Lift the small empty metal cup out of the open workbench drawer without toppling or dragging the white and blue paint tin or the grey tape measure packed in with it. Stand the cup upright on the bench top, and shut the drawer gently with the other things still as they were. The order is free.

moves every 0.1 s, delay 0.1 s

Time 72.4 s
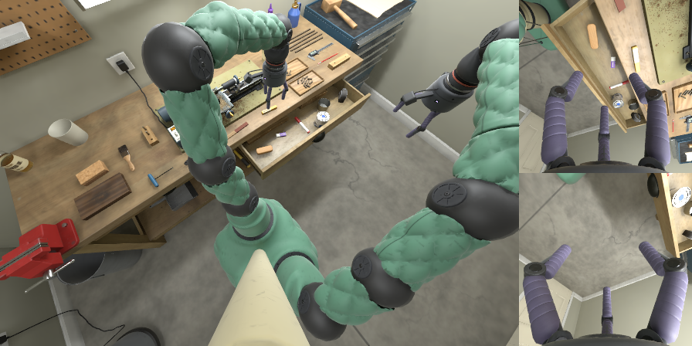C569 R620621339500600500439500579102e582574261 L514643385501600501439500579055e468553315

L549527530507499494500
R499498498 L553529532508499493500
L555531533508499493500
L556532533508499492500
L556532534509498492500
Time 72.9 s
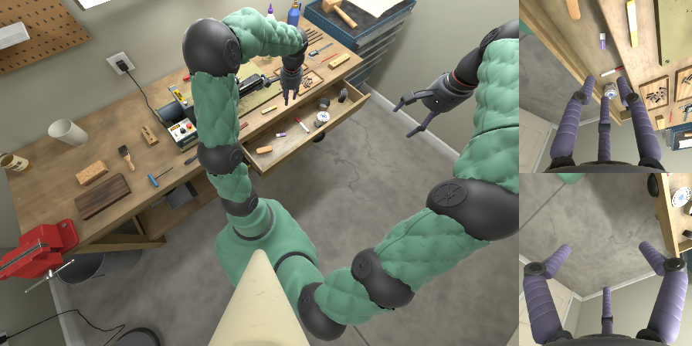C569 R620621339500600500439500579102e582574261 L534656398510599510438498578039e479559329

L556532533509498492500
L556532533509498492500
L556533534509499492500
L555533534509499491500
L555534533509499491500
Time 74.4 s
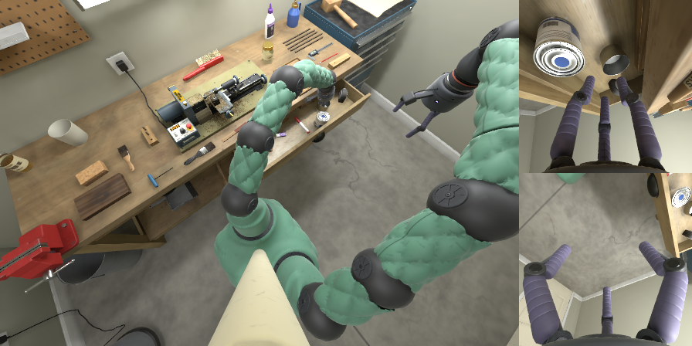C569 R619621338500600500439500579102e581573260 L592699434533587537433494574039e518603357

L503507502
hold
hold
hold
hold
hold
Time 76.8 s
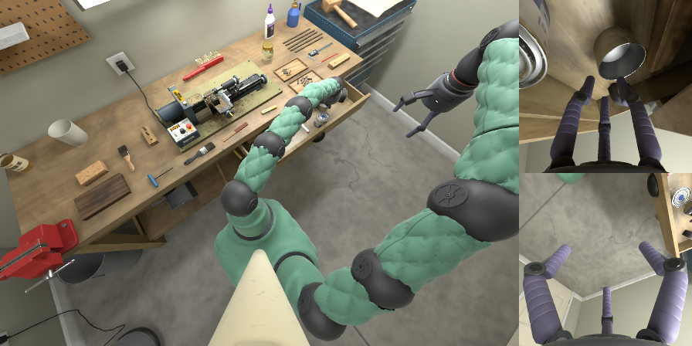C569 R619621338500600500439500579102e581573260 L607716444533587537433494574039e533635358

L499518498
L499510498
hold
hold
hold
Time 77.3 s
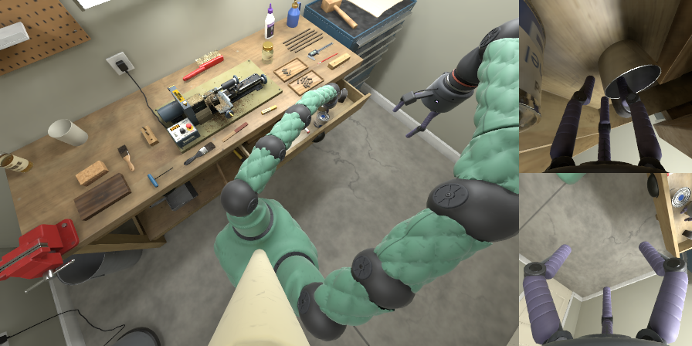C569 R619621338500600500439500579102e581573260 L607722445533587538433494574039e534640358

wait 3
L499497497
hold
hold
L499497497
hold
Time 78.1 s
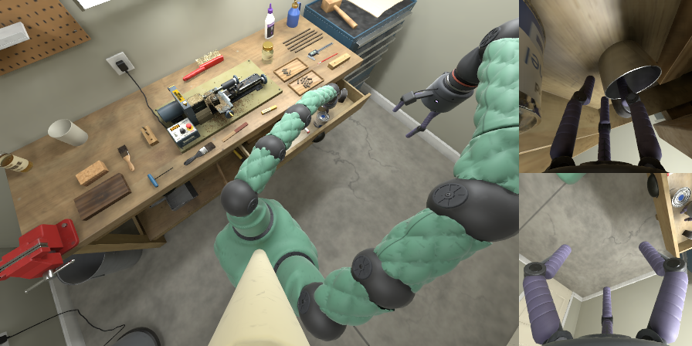C569 R619621338500600500439500579102e581573260 L607722445533586538433494574039e533640358

hold
L499498497500500500461
hold
hold
hold
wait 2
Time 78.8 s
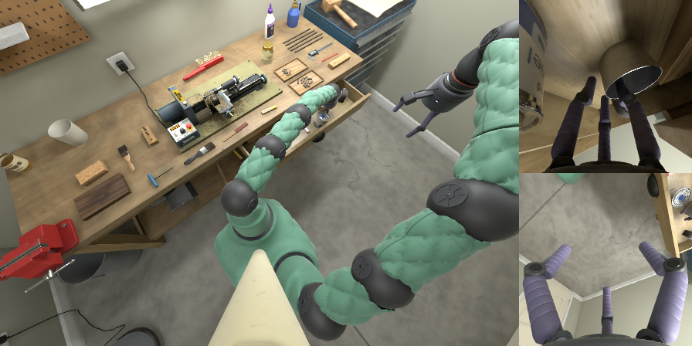C569 R619621338500600500439500579102e581573260 L607722444533587538433494574019e533640358

L499497498
hold
hold
hold
R495506499502498501460 L499490497
R490515500503496502460 L500481495
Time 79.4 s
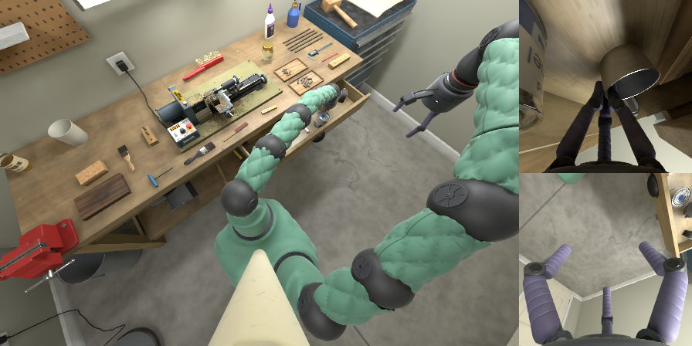C569 R619621339500600500439500579102e581573260 L607722444533587538433494574007e533639358

R482529502506493503460 L501466489
R475541504508490505460 L502453483
R469551506511488507460 L502441480
R465557507513487509460 L501432481
R463561508514487510460 L497427486
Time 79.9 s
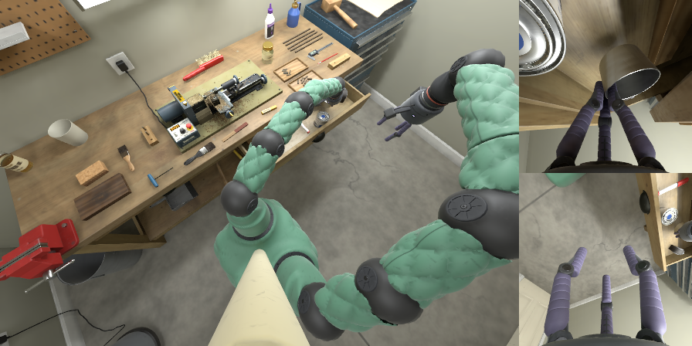C569 R610638341492599510429487569062e581569254 L608704439533586538433493574007e531620357

R462562508515487511460 L491425490
R461562508515488512460 L479428492
R461562508515490512460 L465435491
R462562509515492513477 L450447489
R462562509516494513500 L439459486
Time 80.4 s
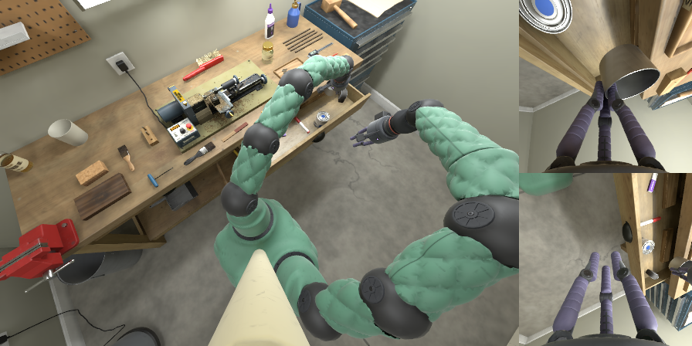C569 R594664345473593526423463553016e584572253 L599678436533586538433493574007e520596353

R462562509516495513500 L431473485
R463563509516497513500 L427483484
R463563510515499512500 L424491483
R464563511515501512500 L424496483
R464562511515503511500 L424499483
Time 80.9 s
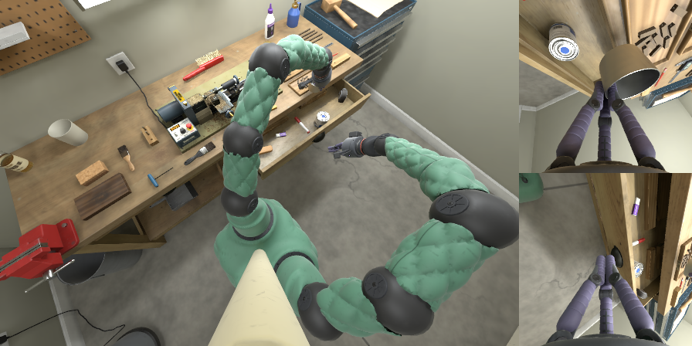C569 R579689350456579542430441539002e589584259 L571671430534586538433494574007e499578347

R465562511515505511500 L426501484
R465562512515506510500 L434505486
R467560513514507509500 L445509488
R470555513512507507500 L462512491
R476546512510507505500 L476513494
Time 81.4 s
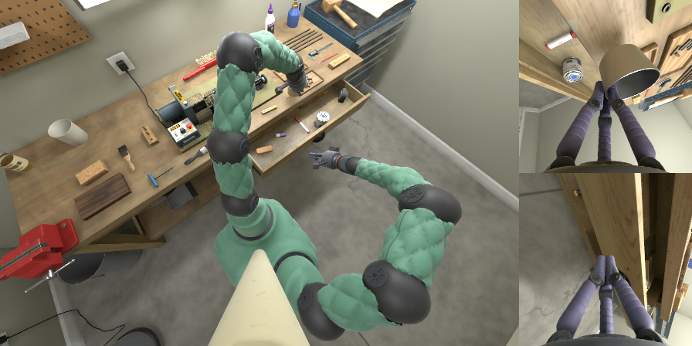C569 R566714355450564559442425531002e590605267 L547674425534586538433494574007e485571342

R482534510 L488509496
R487523508
R493512506
hold
hold
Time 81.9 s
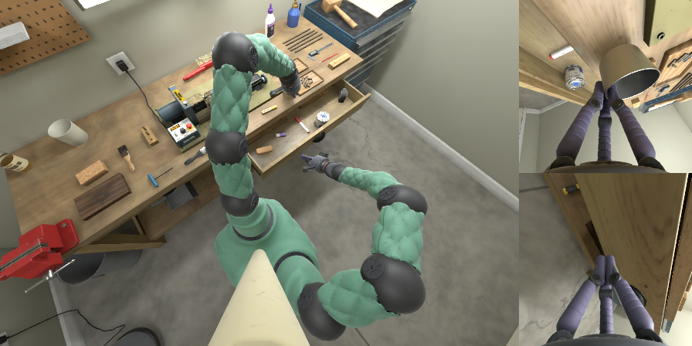C569 R560724358451559564445422530002e588615270 L544676425533587538433494574007e484572342

R499499499
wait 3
L500498499
R500497498 L501499500
hold
R500497498
hold
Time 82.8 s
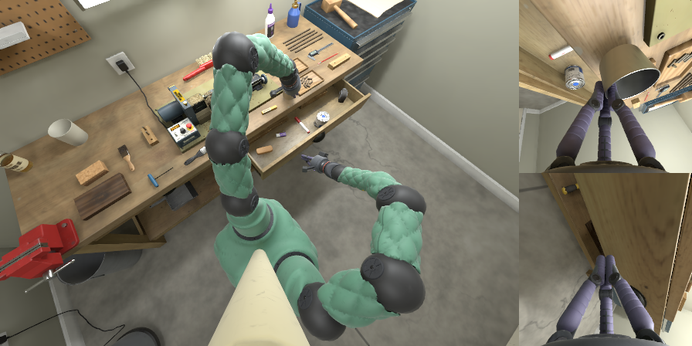C569 R560724358451559564445422530002e588615270 L544677425533587538433494574007e484572343

hold
L500502498
L500507498
L499511498
L499512499
L499510499
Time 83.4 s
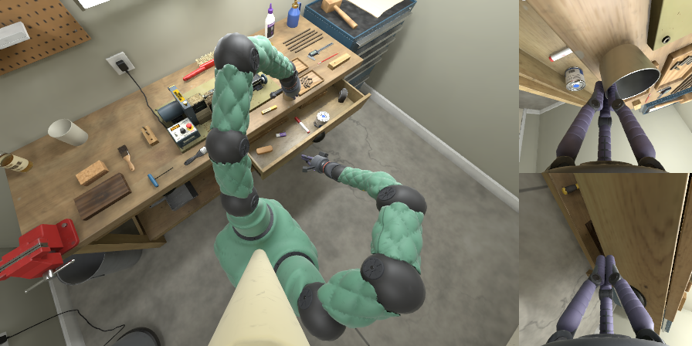C569 R560724358451559564445422530002e588615270 L544680425533587538433494574007e485573344

L500507499
L500504498
hold
hold
hold
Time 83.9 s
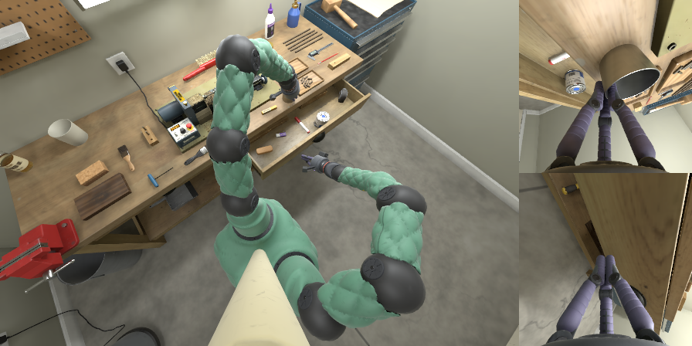C569 R560723358451559564445422530002e588615270 L544682425533587538433493574007e485574345

hold
R496498503 L500499499500500500531
R493498508501500501500
R490498512
R488498514502500501500
R486498516502500501500
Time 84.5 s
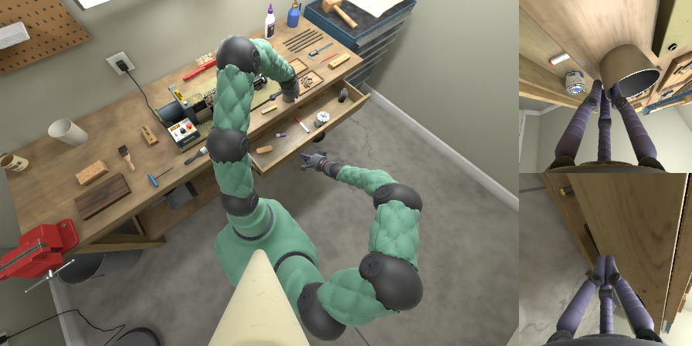C569 R558724362450558565445421529002e586616272 L544683425533587538433494574031e485575345

R484498519502500501500
R480499525503500502500
R474499533504500503500 L500498499
R469499540504500503500
R466499544505500503500 L500497499
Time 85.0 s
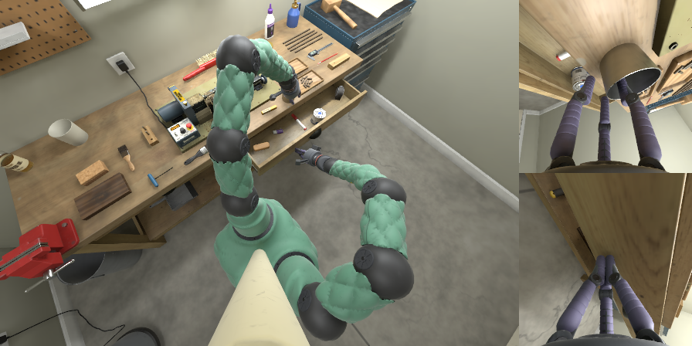C569 R550724373449554567448419526002e579621279 L544683425533587538433493574038e485575346

R464498546505500504500e473524528 L500490499
R463498546505500504500 L500480498
R463498546505501504500 L500465499
R463497546506501504500 L500453498
R464497545506500504500 L502444495
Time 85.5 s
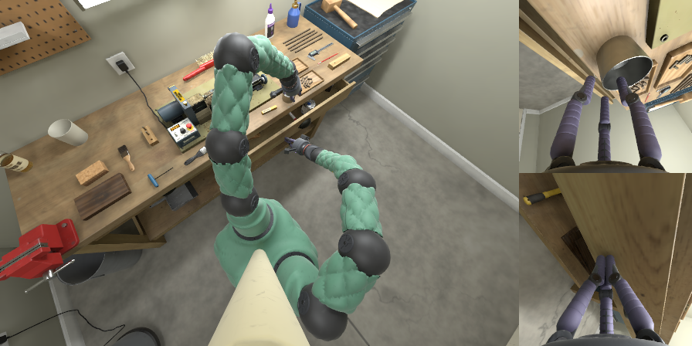C569 R535724391446547570452414520002e568631288 L544674425533586538433493574038e484571342

R465497544505500503500 L505442491
R468497540505500503500 L510446485
R472497536 L513453482
R476497529503500502500 L513465482
R480498524503500502500 L511475485
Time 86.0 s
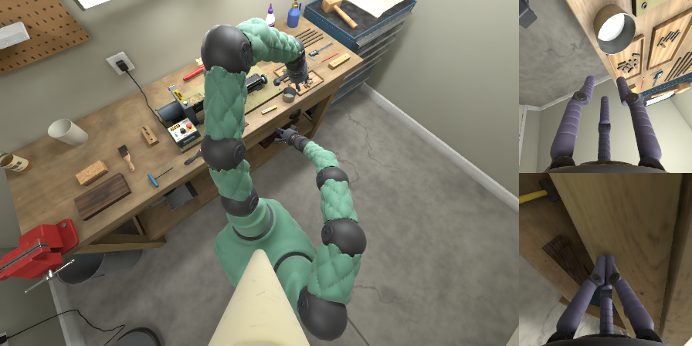C569 R523724407444540572456412515002e557644295 L548654420533586538433493574038e482563333

R485498518
R488498514 L503492494
R491498509501501501500
R494500505
R496499503
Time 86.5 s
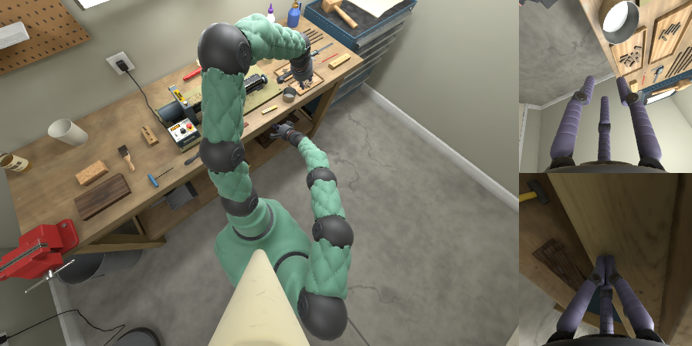C569 R519724413444537574458410513002e552650296 L549651418533587538433493574038e481562331

L500498499
hold
hold
R497499502
hold
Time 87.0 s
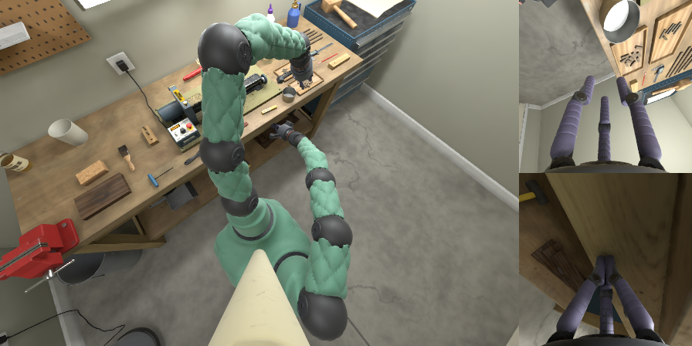C569 R518724414443537574458410513002e552651297 L549651418533587538433493574038e481562332

L500498499
R498499500500500499540 L500498499500500500540
R503499494499500499540 L500498499500500500540
R510499484499500499540 L500498499500500500540
R521499470497500498540 L500498498500500500540
R531498458497500497540 L500497497501500500540
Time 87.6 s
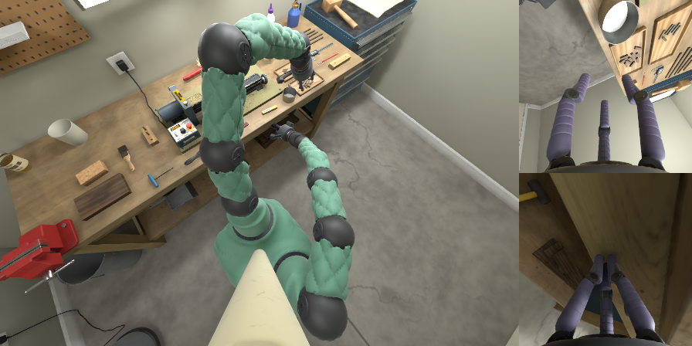C569 R521724409444539573457411514024e555647295 L550651418533587537433494574073e482562331

R536496451496500497540 L500497497501500500529
R537495449495500497540 L500498498
R536492449495500497539
R534488452495500497500
R529486458496499497500e528464482
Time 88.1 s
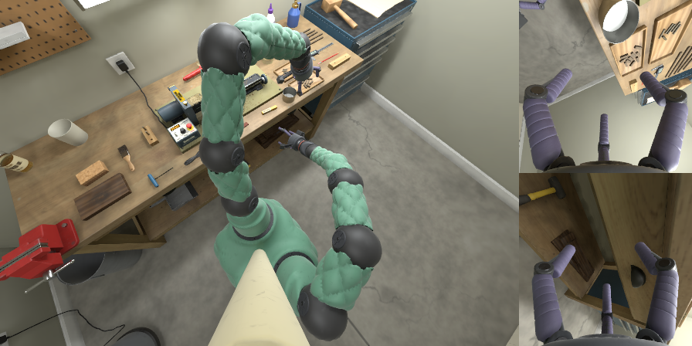C569 R534723393446544572454413519101e565634289 L549651418533586538433493574102e481562331

R524486465497499497500 L500498498
R518488474
R512491481498499499500
R507494488
hold
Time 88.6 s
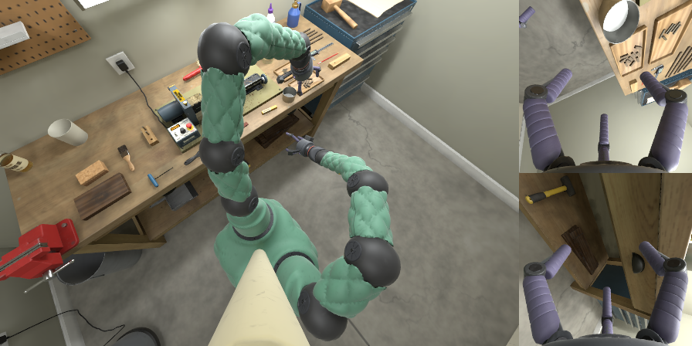C569 R543718382447548570451416521102e574621282 L549651418533586538433493574102e481562331

hold
hold
hold
hold
hold
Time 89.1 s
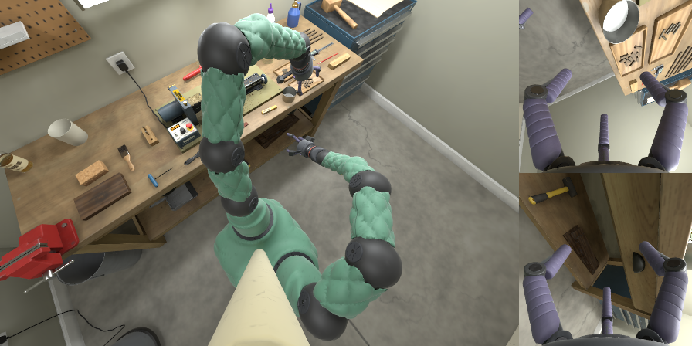C569 R543718381447549569451416522102e574621282 L549651418533586538433493574102e481562331

hold
hold
hold
hold
hold
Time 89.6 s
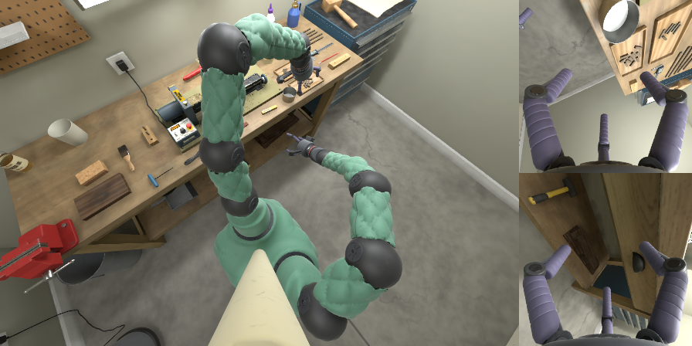C569 R543718381447549569451416522102e575621282 L549651418533586538433493574102e481562331

done
